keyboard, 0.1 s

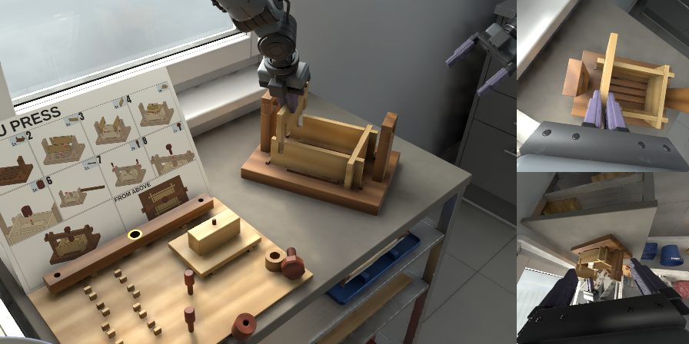R 491 557 1122, -71 66 -22, 52 29 -80, 94. L 75 580 1020, 16 91 38, 92 0 -40, 11. Base. Camera 756, 1 60 80, 100 -2 0

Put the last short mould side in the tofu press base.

L> f2 w1 x11
